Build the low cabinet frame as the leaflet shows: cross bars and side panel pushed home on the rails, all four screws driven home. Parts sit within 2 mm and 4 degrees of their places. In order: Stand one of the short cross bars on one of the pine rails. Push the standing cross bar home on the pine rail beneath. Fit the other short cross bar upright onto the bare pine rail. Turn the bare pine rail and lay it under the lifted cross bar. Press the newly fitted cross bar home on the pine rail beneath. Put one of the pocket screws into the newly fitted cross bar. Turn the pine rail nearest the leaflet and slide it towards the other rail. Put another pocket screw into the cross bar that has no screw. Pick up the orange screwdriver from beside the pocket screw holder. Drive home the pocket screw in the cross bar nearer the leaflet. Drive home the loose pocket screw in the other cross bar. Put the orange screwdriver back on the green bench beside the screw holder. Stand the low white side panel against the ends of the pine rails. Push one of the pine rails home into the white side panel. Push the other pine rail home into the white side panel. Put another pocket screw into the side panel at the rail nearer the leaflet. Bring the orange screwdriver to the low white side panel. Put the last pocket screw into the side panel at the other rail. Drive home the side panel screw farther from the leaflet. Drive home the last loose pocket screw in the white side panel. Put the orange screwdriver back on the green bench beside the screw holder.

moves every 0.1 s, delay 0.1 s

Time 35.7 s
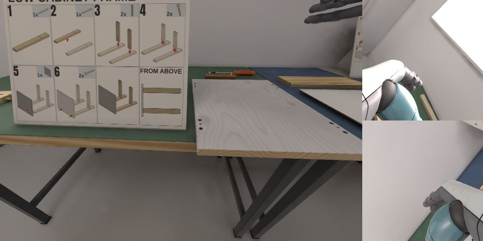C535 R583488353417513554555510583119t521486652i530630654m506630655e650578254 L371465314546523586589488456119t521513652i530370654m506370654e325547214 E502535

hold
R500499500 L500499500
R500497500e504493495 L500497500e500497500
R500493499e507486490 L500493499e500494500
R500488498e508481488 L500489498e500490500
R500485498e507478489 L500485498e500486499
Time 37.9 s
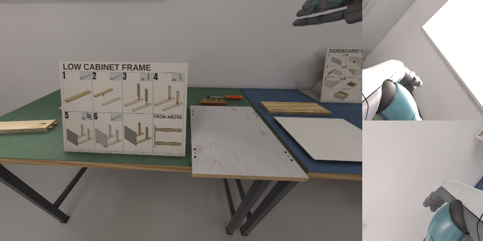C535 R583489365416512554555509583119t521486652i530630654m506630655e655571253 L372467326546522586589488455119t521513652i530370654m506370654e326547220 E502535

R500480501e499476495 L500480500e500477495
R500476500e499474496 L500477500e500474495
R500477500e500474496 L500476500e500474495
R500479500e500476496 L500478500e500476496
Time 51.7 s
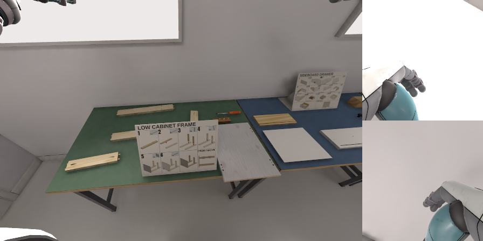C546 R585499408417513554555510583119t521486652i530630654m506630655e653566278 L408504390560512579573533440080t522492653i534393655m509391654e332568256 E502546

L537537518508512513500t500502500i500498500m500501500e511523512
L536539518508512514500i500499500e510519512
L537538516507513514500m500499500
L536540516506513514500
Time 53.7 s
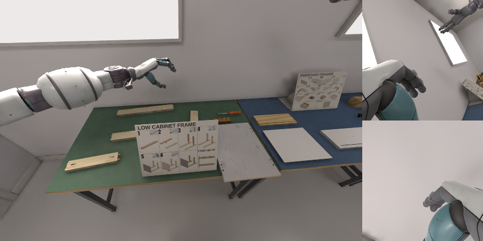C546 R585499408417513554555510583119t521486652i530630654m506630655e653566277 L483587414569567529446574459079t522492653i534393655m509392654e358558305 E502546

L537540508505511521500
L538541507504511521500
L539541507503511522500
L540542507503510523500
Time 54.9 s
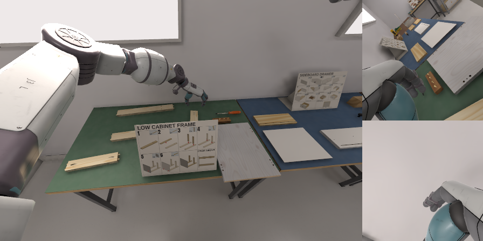C546 R585499408417513554555510583119t521486652i530630654m506630655e653566277 L523637422504599517400504501079t522492653i534393655m509392654e427533342 E502546

L499500500
L499500500500500500500
hold
L501500500
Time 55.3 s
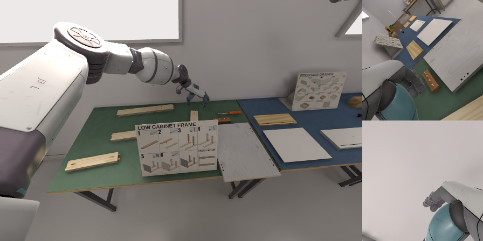C546 R585499408417513554555510583119t521486652i530630654m506630655e654567278 L525638422501599517400500502079t522492653i534393655m509392654e431532343 E502546

L500507500i500499500e497509500
L498521500500501500500e496524500
L496534499500502500500e498534501
L497538500500502500500
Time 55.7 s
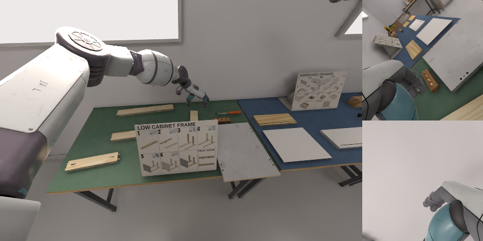C546 R585499408417512554555510583119t521486652i530630654m506630655e653567278 L524641422500599517400500502079t522492653i534392655m509392654e430536344 E502546

L497536501500502500500
L498535500501502500500
L498537499501502500500
L498536500501502500500
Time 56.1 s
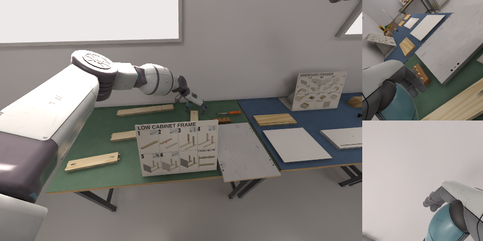C546 R585499408417513554555510583119t521486652i530630654m506630655e653567277 L523656422501599516400500505079t522492653i534392655m509392654e432549343 E502546

L497536500
L498537500500501500500
L499532500
L501522500
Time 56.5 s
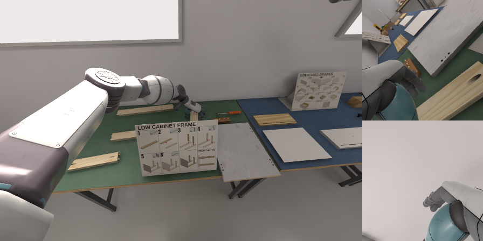C546 R585499408417513554555510583119t521486652i530630654m506630655e653567278 L522671422501599517400500508079t522492653i534392655m509392654e435562342 E502546

L500511501
L500507500
L499507499
L500505500
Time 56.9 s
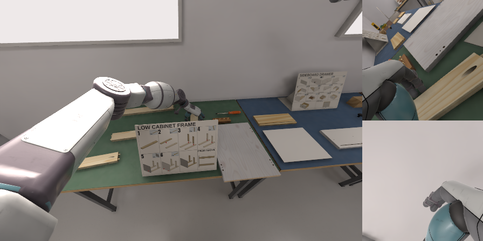C546 R585499408417513554555510583119t521486652i530630654m506630655e653567278 L522678422501599517400500508079t522492653i534392655m509392654e437567341 E502546

L500503500
hold
hold
L500501500t500499500i500501500m500502500
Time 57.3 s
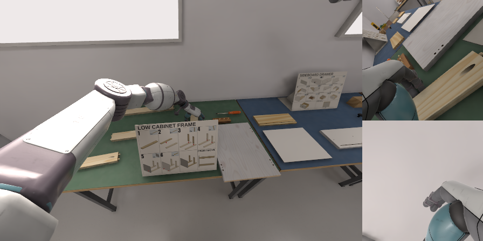C546 R585499408417513554555510583119t521486652i530630654m506630655e653567278 L522679422502599517400500508079t522492653i534392655m509392654e438568341 E502546

Lt500496500i500504500m500505500
hold
Lt500496500i500505500m500505500
Lt500496500i500505500m500505500
Li500505500m500505500
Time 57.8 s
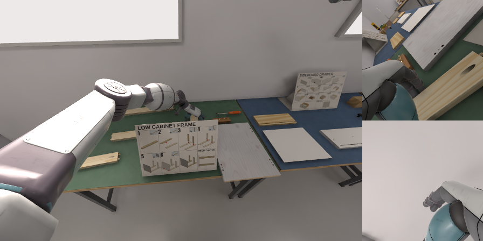C546 R585499408417513554555510583119t521486652i530630654m506630655e653567278 L522679422502599517400500508071t522488653i534395655m509397655e438569341 E502546

Lt500496500i500505500m500499500
Lt500496500i500505500m500498500
Li500505500
Lt499496500i500505500
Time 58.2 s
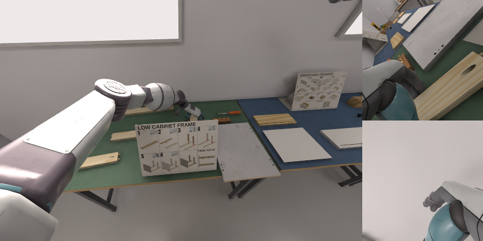C546 R585499408417513554555510583119t521486652i530630654m506630655e653567278 L522679422502599517400501508064t522483653i533399655m509398655e438569341 E502546

Lt499496500i500505500
Li501500500
Lt500497500i500499500
Lt500496500i500503500m500503500
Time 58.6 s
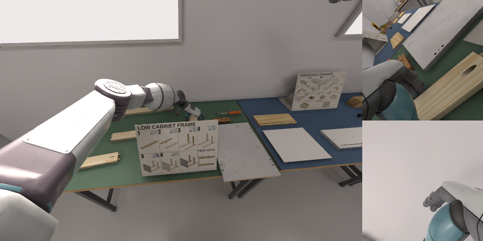C546 R585499408417513554555510583119t521486652i530630654m506630655e653567278 L522679422502599517400501508060t521480654i534401655m509398655e438569341 E502546

Lt501485497i499510499m500508498
Lt502474494i499516498m500514497
Lt502472493i499517497m500513497
Lt502472493i499519497m500515497
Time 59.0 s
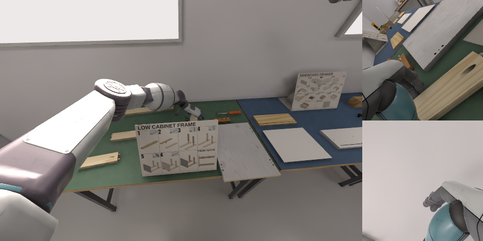C546 R585499408417513554555510583119t521486652i530630654m506630655e653567278 L522679422502599517400501508054t521476653i534401655m509401654e438569341 E502546

hold
hold
Lm499514497
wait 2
Rt518510503i501507497m500503500
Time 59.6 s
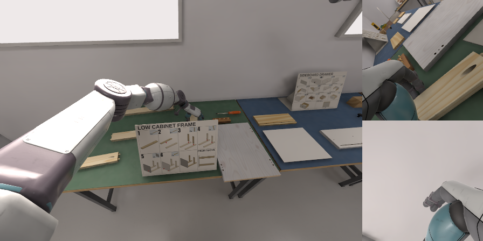C546 R585499408417513554555510583119t521486652i530630654m506630655e653567278 L522679422502599517400501508054t521476653i534402654m509402654e438569341 E502546

Rt556543498i503521490m500517497
Rt574580477i506538476m500533491
Rt554606452i506539472m500545481
Rt506602442m501541476
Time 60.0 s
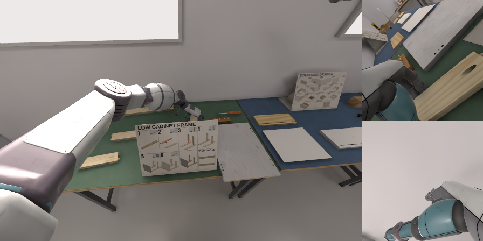C546 R585499408417513554555510583095t588539644i534654641m506654650e653567278 L522679422502599517400501508054t521476653i534402654m509402654e438569341 E502546

Rt479568459m501521485
Rt475534479i501507492m501511489
Ri501504496m500505494
R500501500t492505499i501507491 L500500500
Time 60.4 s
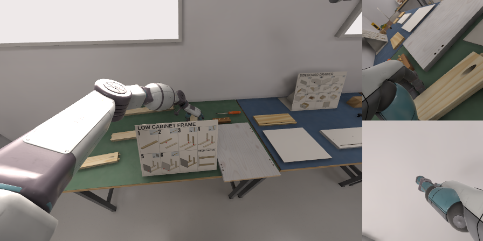C546 R585499408417513554555510583033t578625593i536670628m507686629e653567278 L522679422502599517400501508054t521476653i534402654m509402654e438569341 E502546

R499505499502498506500 L499493500
R498511497505495513500 L499483501500500500500
R497520495507491521500t499500500 L495471503498498498500t503471493
R496524493508488528500t500500499 L491464504496496496500
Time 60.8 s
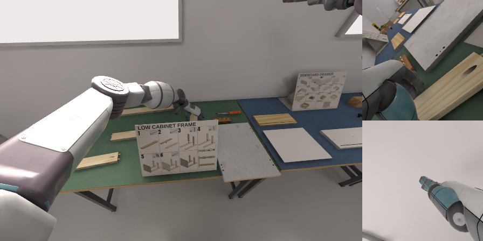C546 R584502407414501550550512586033t573628592i537674624m506689626e654570275 L522675422502599517400501508054t521477653i534403654m509402654e436566341 E502546

R494529493506487532500 L483468506493493493500
R491530495503487533500 L477475508491491490500
R488530496499487533500 L474482508489490488500
R485530497497487533500 L474485507489490487500
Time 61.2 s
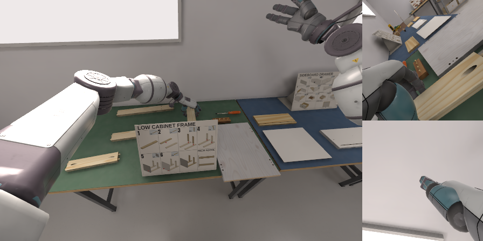C546 R581511404414462534527523594033t573628592i537674624m506689625e650588270 L515663424511599508401511496054t521477653i534403654m509402654e427561342 E502546

R483530497494486533500 L476486504489490487500
R482530497491486532500 L477487502489491488500
R480528496488486531500 L478489500489491488500
R478527496486486529500 L479489500489491488500
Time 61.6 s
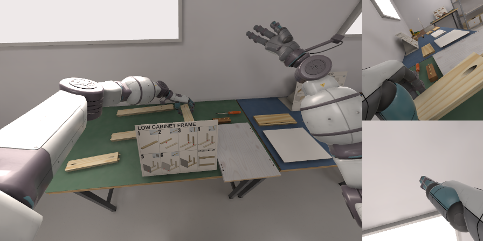C546 R576521402433430526496538592033t573628592i537674624m506689625e638608269 L507657425527596496405526481054t521477653i534403654m509402654e417565338 E502546

R476527497483486527500 L479490498489491487500
R475525498481486526500 L480491497489491487500
R475523498480486525500 L479491496489491487500
R475522499479486523500 L481492494489491487500
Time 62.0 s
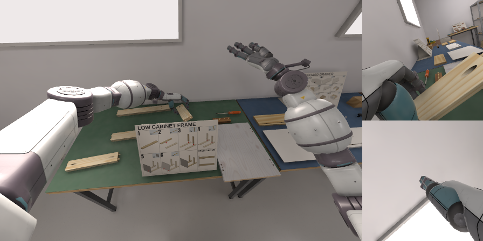C546 R567530401458416534462551577033t573628592i537674624m506689625e635615266 L499653424545588486415538464054t521477653i534403654m509402654e407570335 E502546

R474520499478486522500 L481492494489490487500
R475518499477487521500 L481492493489490488500
R474518499476487521500 L481492493489491488500
R476517499475487520500 L482493491490491487500
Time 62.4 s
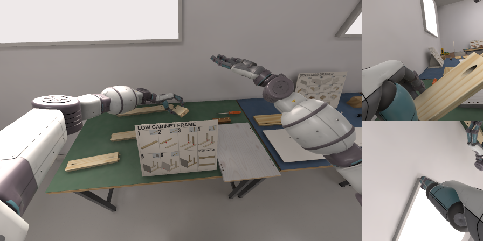C546 R558539402476419554432553551033t573628592i537674624m506689625e644603265 L492649421561577481428544447054t521477653i534403654m509402654e397575329 E502546

R475517500475486519500 L482493491490490487500
R476515500475486519500 L482493490490490487500
R475513500475486519500 L482491490490490487500t504471493i498518497
R477512500474487519500 L483493489490490487500
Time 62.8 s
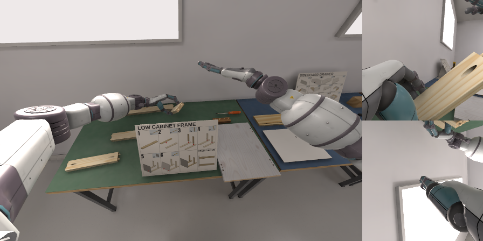C546 R548546402485437576411543519033t573628592i537674624m506689625e650588269 L486645418576562480444547432054t521477653i534403654m509402654e386579322 E502546

R477511501474487518500 L483492489490490487500
R478511501474487518500 L483492488490489487500
R478511502474487518500 L483493487490489488500
R479511501473487518500 L483493486490489488500e475509474
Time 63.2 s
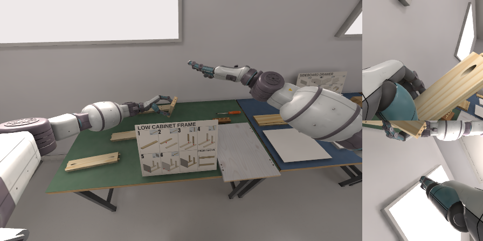C546 R539552403484463592402519490033t573628592i537674624m506689625e651580274 L479642413588546485463544418054t521477653i533403654m509403654e376584313 E502546

R480510501473488518500 L483492486490489488500
R481511502472489517500 L483492486490489489500
R481513502471490516500 L484493485490489490500
R482511502471490515500 L484492485490489490500
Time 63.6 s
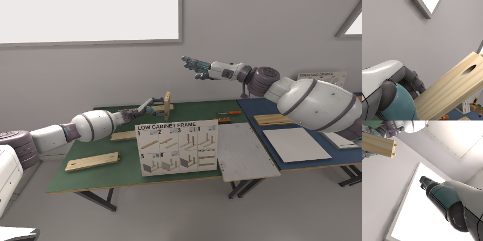C546 R530559404474495596404487473033t573628592i537674624m506689625e651573279 L473638408595530494483536408054t521477653i533403654m509403654e366588302 E502546

R483513502470491514500 L484492485489489490500
R484514503469492513500 L484492484488488491500
R485514504468494512500 L484491484487488493500
R485515504467495510500 L485493484487488494500
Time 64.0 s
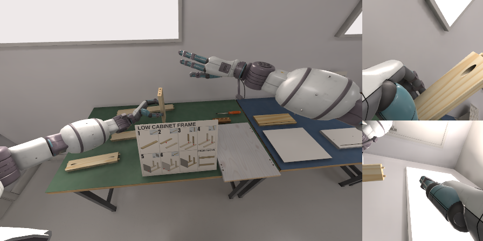C546 R523565405460528587413457474033t573628592i537674624m506689625e649561286 L467634403598518506502522402054t521477653i533403654m509403654e357592289 E502546

R486516504466496508500 L486499485487489495500
R487517504466497506500 L487507486487490497500
R489519505465499504500e482447523 L491515490491493498500
R490520506465501502500e476445524 L496518495
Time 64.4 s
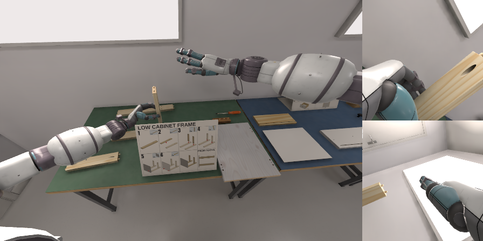C546 R517574406452559565420440495033t573628592i537674624m506689625e645543295 L461635398597515518518503402054t521477653i533403654m509403654e351596275 E502546

R490522507465503499500e470440525 L500515499499499500500
R490520507466504498500e462436526
R492519505470504496500e462444523 L500502500
R494515503477504496500e466457518
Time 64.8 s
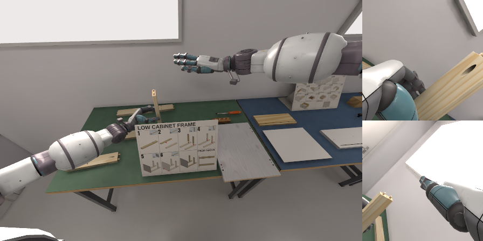C546 R514584407454583532421445527033t573628592i537674624m506689625e634521304 L460639397597515519519501402054t521477653i533403654m509403654e351600272 E502546

R497508502487502497500e478474511
hold
hold
R501500499
